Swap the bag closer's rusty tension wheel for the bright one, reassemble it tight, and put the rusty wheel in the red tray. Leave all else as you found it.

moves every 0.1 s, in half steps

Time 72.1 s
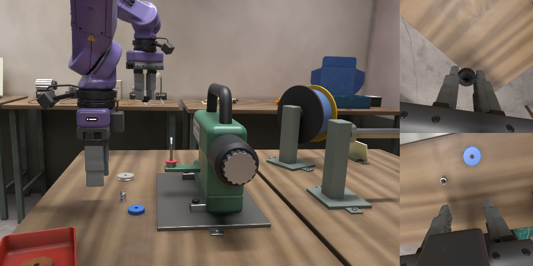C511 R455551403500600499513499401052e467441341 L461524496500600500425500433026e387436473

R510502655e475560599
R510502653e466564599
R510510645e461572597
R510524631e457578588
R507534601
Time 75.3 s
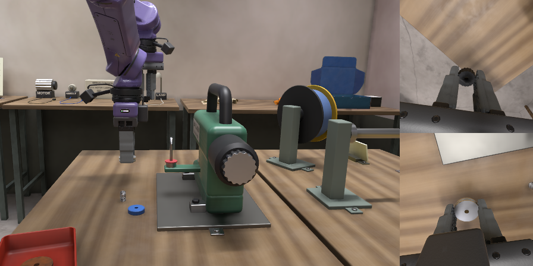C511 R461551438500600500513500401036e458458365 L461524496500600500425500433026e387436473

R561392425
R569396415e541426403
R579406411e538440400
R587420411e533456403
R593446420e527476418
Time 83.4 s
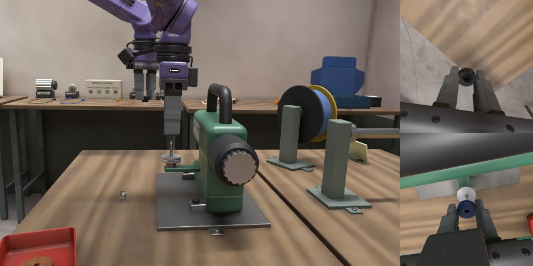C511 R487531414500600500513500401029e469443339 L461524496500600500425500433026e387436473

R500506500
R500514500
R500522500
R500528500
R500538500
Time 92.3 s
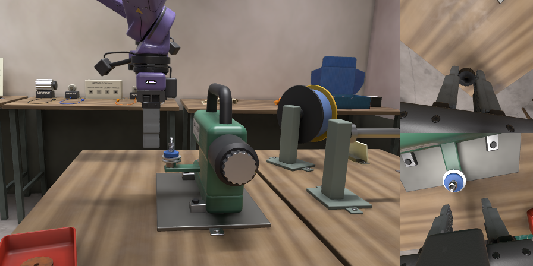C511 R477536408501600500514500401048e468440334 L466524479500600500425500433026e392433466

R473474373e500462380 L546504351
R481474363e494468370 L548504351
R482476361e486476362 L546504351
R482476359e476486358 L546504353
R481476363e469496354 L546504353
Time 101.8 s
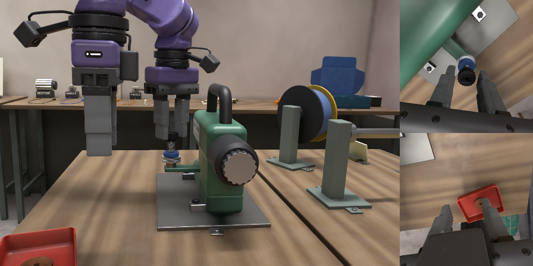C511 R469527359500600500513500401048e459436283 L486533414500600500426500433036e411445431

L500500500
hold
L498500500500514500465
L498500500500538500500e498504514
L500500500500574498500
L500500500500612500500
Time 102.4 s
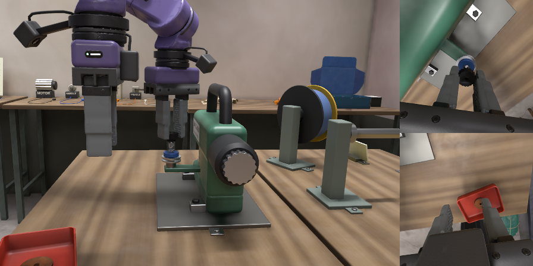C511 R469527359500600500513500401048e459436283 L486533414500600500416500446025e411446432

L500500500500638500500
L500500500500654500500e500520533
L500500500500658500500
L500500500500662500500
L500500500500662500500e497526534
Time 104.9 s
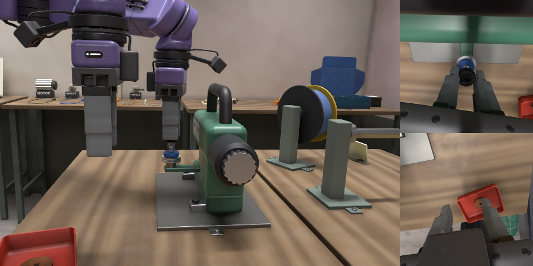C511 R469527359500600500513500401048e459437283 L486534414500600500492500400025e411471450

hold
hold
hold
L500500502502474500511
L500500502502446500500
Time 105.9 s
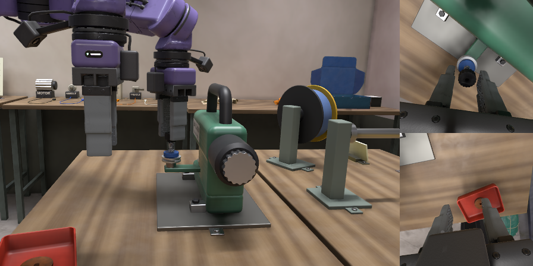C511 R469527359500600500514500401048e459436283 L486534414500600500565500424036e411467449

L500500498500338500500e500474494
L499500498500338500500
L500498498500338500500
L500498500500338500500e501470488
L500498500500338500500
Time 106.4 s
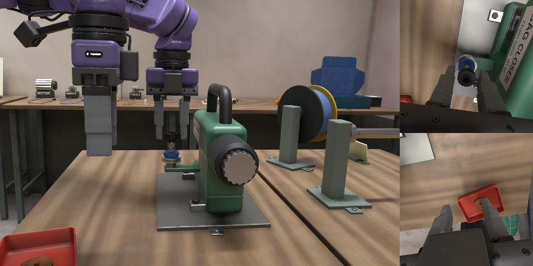C511 R469527359500600500514500401048e459437283 L486534414500600500597500525036e411461447

L500500502500338500500e501476488
L500500500500338500500
L500500502498336500500
L500498500498336500500e500472484
L498500500498336500500
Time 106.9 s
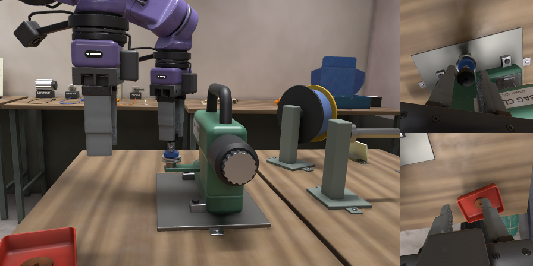C511 R469527359500600500513500401048e459436283 L486534414500600500519500598036e411455444

L500498500500338500500
L500500502500338500500e502476478
L500498500500338500500
L500500500500338500500
L500500500500338500500
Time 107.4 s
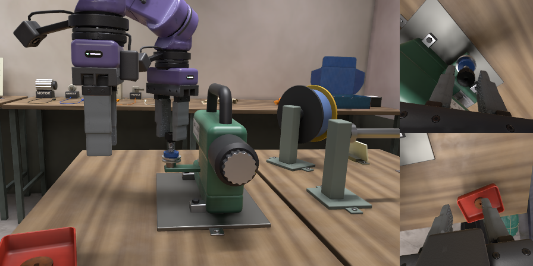C511 R469527359500600500513500401048e459436283 L486534414500600500420500560036e411450439

L500500500500338500500e499480471
L500498500500338500500
L500498502500340500500
L500498502500350500500
L500500500500392500500
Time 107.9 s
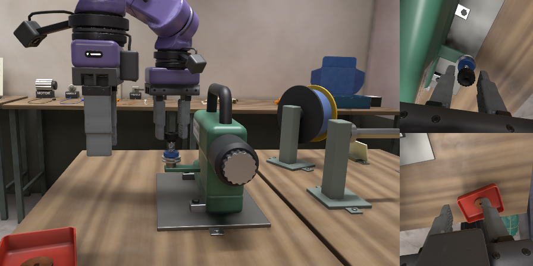C511 R469527359500600500513500401048e459436283 L486534414500600500411500455036e411446432

hold
L500500500
hold
L500500502500498500500
hold
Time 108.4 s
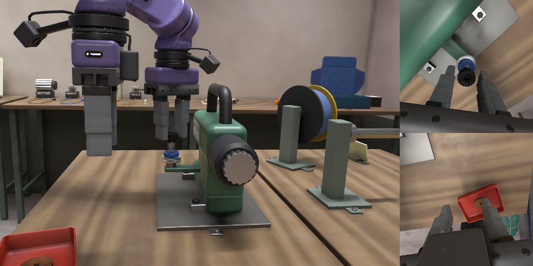C511 R469527359500600500513500401048e459436283 L486534414500600500426500433036e411445431

hold
L500500500500524500464e499504510
L500500500500554500500
L500500500500596500500
L500500500500628500500e498514531
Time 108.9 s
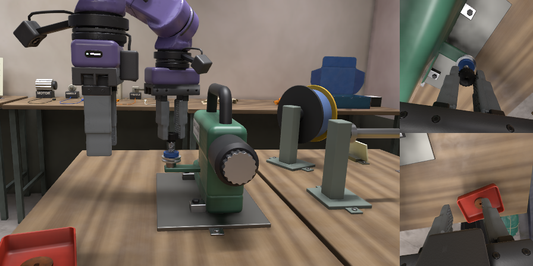C511 R469527359500600500513500401048e459436283 L486534414500600500408500460025e411446432

L500500500500648500500
L500500500500658500500
L500500500500660500500e497522534
L500500500500662500500
L498500500500662500500
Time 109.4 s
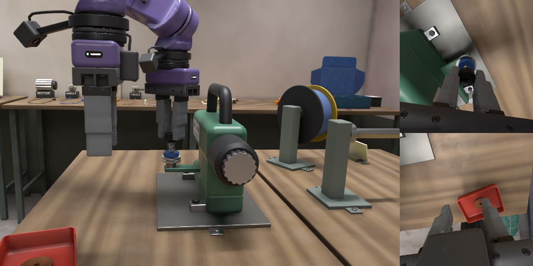C511 R469527359500600500513500401048e459436283 L486534414500600500416500554025e411450439

L498500500500662500500e498526531
L498500500500662500500
L498500500500662500500
L498500500500662500500e498530524
L498500500500662500500
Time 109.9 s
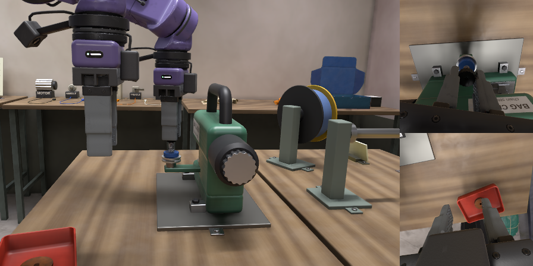C511 R469527359500600500513500401048e459436283 L486534414500600500523500597025e411455444

L498500501500662500500
L498500501500662500500e499532518
L500500502500662500500
L500500502500664500500
L500500502500664500500e499532510
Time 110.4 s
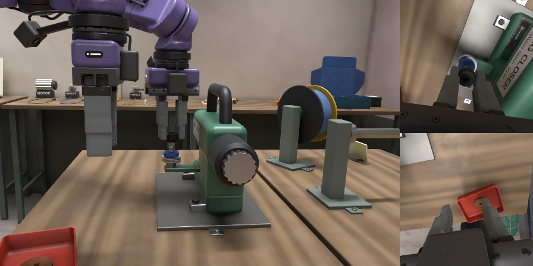C511 R469527359500600500513500401048e459437283 L486534414500600500595500532025e411461447

L500500502500662500500
L500500502500662500500e500532508
L500500502500662500500
Re500500498 L500500502500662500500e499532506
L500500502500662500500
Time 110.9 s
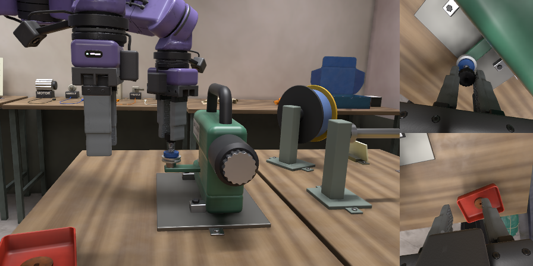C511 R469527359500600500513500401048e459437283 L486534414500600500562500421025e411467449

L500500502500660500500
L500500502500650500500e495526505
L500500502500608500500
L500500502500562500500
hold
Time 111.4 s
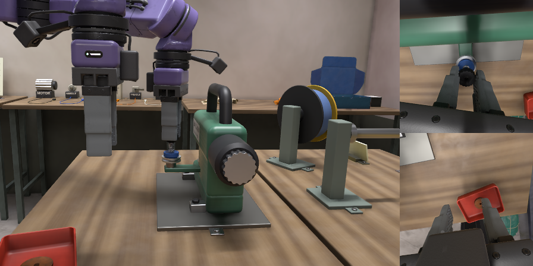C511 R469527359500600500513500401048e459437283 L486534414500600500487500401025e411472449

hold
hold
hold
hold
L500500502500474500511
L500500500500444500500
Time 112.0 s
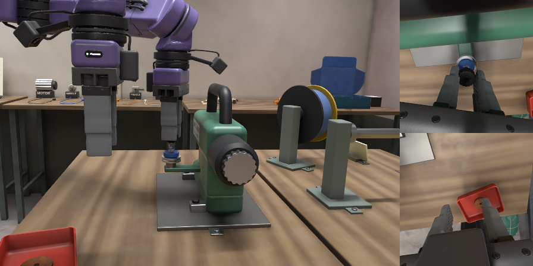C511 R469527359500600500513500401048e459437283 L486534414500600500487500401034e411472449

L500500500500404500500e500482498
L500500498500372500500
L499500498500352500500e500478500
L498500500500342500500
L500498500500338500500e501476496
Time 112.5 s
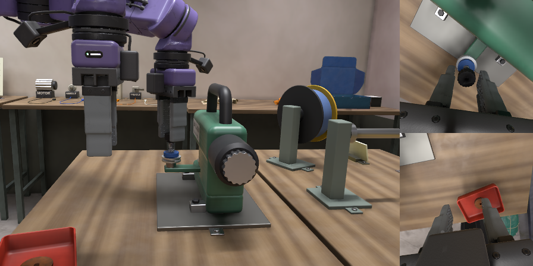C511 R469527359500600500513500401048e459436283 L486534414500600500565500424036e411467449

L500498500500338500500
L500500500500338500500e502476492
L500500500500338500500
L500500500500338500500
L500498502500336500500e503470486
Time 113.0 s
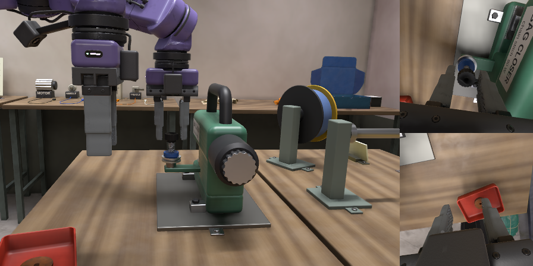C511 R469527359500600500514500401048e459437283 L486534414500600500597500525036e411462447

L500498502500336502500
L498500500500338502500
L500500500500338500500e500474484
L500500500500338500500
L500500500500338500500
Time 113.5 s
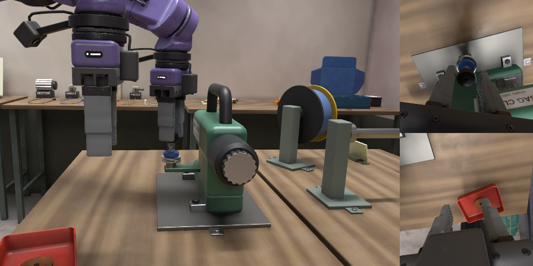C511 R469527359500600500513500401048e459437283 L486534414500600500519500598036e411456444

L500498500500338500500e502474478
L500498502500338500500
L500498500500336500500
L500500500500336500500e498476475
L500500500500338500500
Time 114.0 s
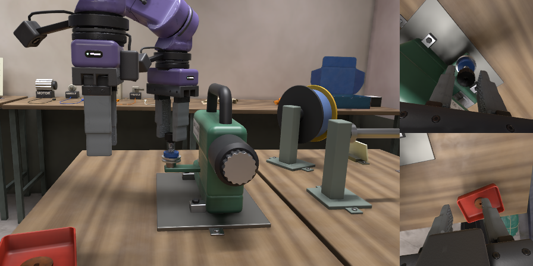C511 R469527359500600500513500401048e459437283 L486534414500600500427500568036e412451439

L500500500500338500500
L500500500500338500500e497478470
L500498500500340498500
L500498500500350498500
L498498500500392500500
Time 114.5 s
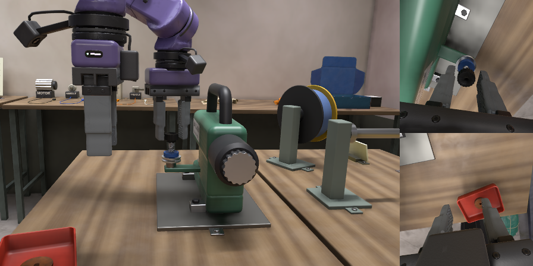C511 R469527359500600500513500401048e459437283 L486534414500600500411500455036e411446433

L500498502
L500500502500476500500
hold
L500500500
hold
hold
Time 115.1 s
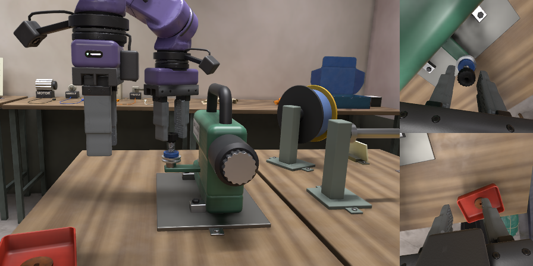C511 R469527359500600500513500401048e459437283 L486534414500600500426500433036e411445431

hold
L500500500500524500464
L500500500500554500500e501510519
L500500500500594500500
L500500500500626500500
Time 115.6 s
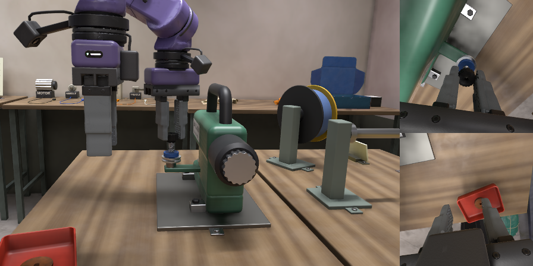C511 R469527359500600500513500401048e459437283 L486534414500600500408500460026e411446433

L500500500500648500500
L500500500500658500500e500522533
L500500500500662500500
L500500500500662500500
L500500500500662500500e500528531
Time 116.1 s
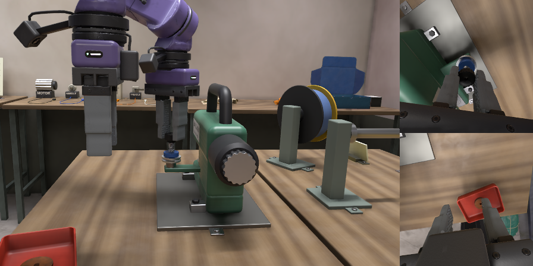C511 R469527359500600500513500401048e459437283 L486534414500600500416500554026e411450439

L500500500500662500500
L500500500500662500500
L500500500500662500500e500530523
L500500500500662500500
L500500502500662500500
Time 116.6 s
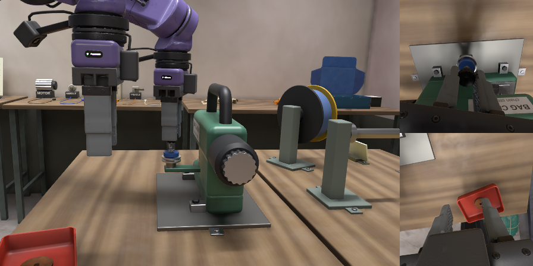C511 R469527359500600500513500401048e459437283 L486534414500600500523500597026e411456444

L500500502500662500500e499534520
L500500502500662500500
L500500502500662500500
L500500502500662500500e497530514
L500500502500664500500
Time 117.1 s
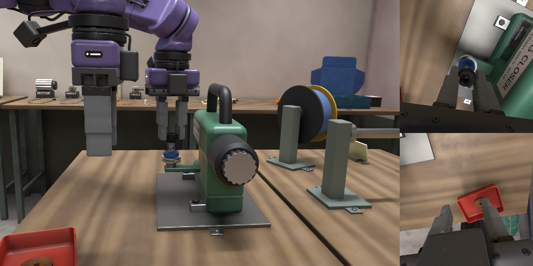C511 R469527359500600500513500401048e459437283 L486534414500600500594500533026e411462447

L500500502500664500500
L500500502500662500500e498530510
L500500502500662500500
L500500502500662500500
L500500502500662500500e497528505
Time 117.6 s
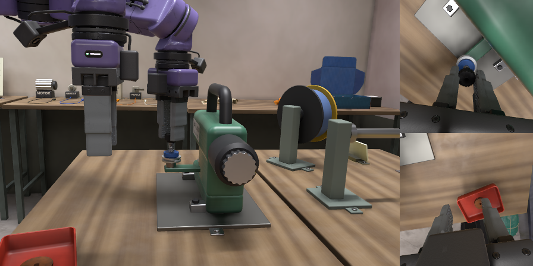C511 R469527359500600500513500401048e459437283 L486534414500600500562500421026e411467449

L500500502500660500500
L500500502500650500500
L500500502500608500500e495520505
L500500502500562500500
hold
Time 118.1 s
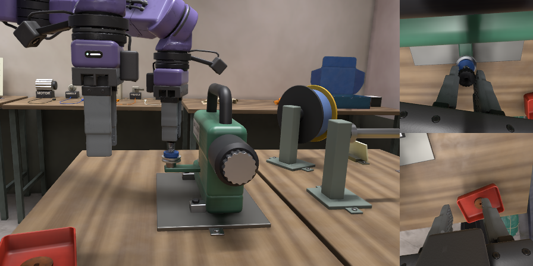C511 R469527359500600500513500401048e459437283 L486534414500600500487500401026e411472449

hold
hold
hold
L500500502500474500510
L500500502500444500500
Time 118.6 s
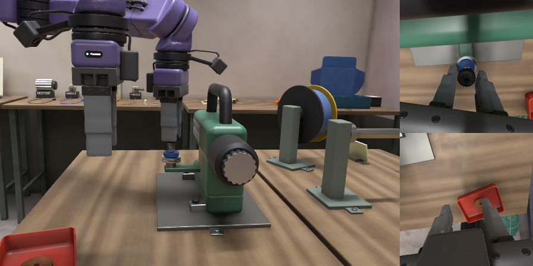C511 R469527359500600500513500401048e459437283 L486534414500600500491500400036e411472449

L500500500500404500500e500482498
L499500498500372500500
L499500498500352500500e500478498
L498500500500342500500
L500500498500340500500e501480494
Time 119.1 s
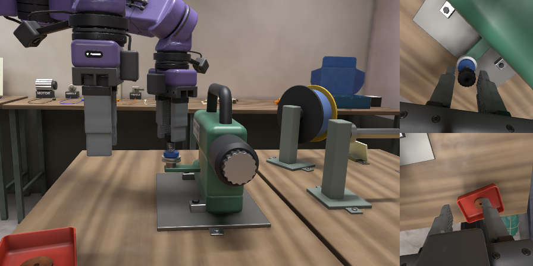C511 R469527359500600500514500401048e459437283 L486534414500600500565500424036e411468449

L500500500500338500500
L500500498500338500500
L500498500500336500500e500470492
L500498500500338500500
L500498502500338500500
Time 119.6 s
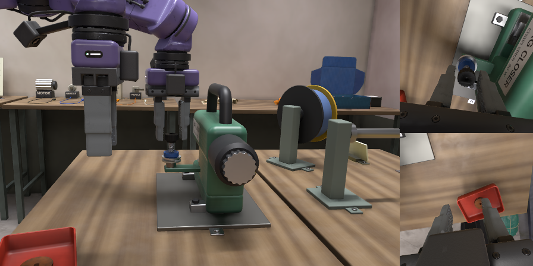C511 R469527359500600500513500401048e459437283 L486534414500600500593500536036e411462447

L500500502500338500500e501474488
L500500502500336500500
L500500500500336500500
L500500500500338500500e500474484
L500498500500338500500
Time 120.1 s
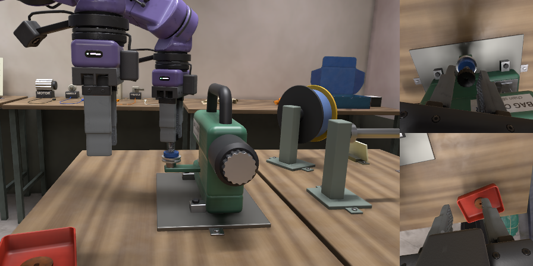C511 R469526359500600500513500401048e459437283 L486535414500600500508500600036e411456444

L500498500500338500500
L500498502500338500500e499474479
L500498500500338500500
L500500500500338500500
L500500500500338500500
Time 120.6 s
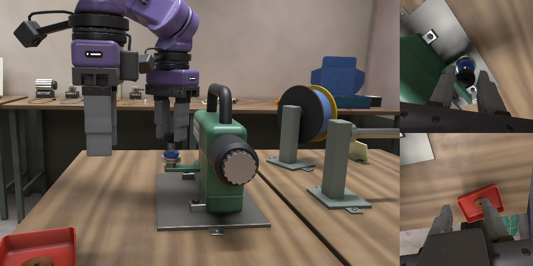C511 R469527359500600500513500401048e459437283 L486534414499600500414499551036e412451439

L500500500500336498500e499476473
L500500500500338498500
L500498500500340500500
L500498500500350500500
L500498502500392500500
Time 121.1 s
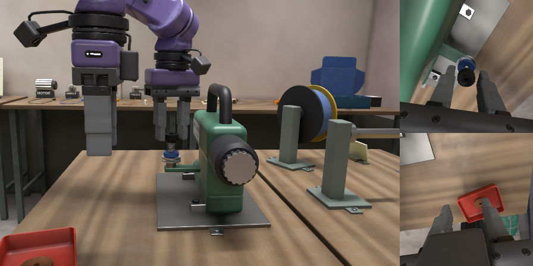C511 R469527359500600500513500401048e459437283 L486534414500600500415500447036e411447433

hold
L500500500500476500500
hold
L500500500
hold
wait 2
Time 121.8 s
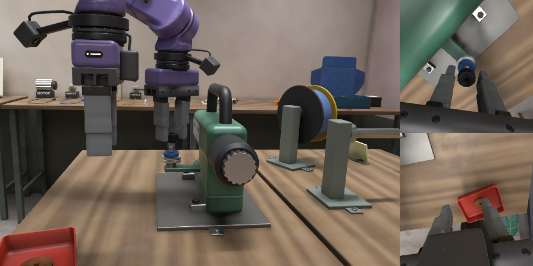C511 R469527359500600500513500401048e459437283 L486534414500600500426500433036e411446431

L498500500500524500465e499502512
L498500500500554500500
L500500500500594500500
L500500500500626500500
L500500500498648500500e499520535
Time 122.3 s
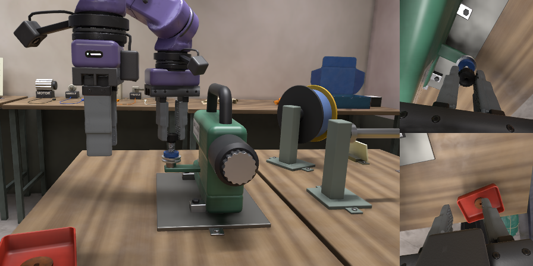C511 R469527359500600500513500401048e459436283 L486534414500600500405500469025e411447434

L500500500498658500500
L500500500500662500500
L500500500500662500500e500526531
L500500502500662500500
L500500502500662500500
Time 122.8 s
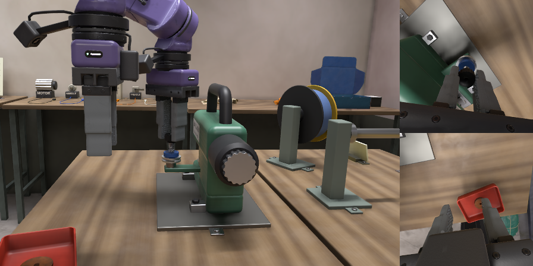C511 R469527359500600500514500401048e459437283 L486534414500600500422500563025e411452440

L500500502500662500500e499528527
L500500500500662500500
L500500500500662500500e500534523
L500500500500662500500
L500500500500662500500
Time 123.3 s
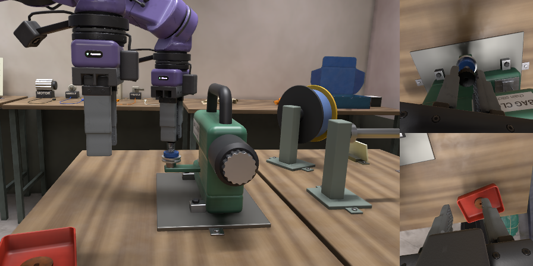C511 R469527359500600500513500401048e459437283 L486534414500600500534500594025e411457445

L500500502500662500500e497530518
L500500502500662500500
L500498502500662500500e498536516
L500498502500662500500
L500498502500662500500
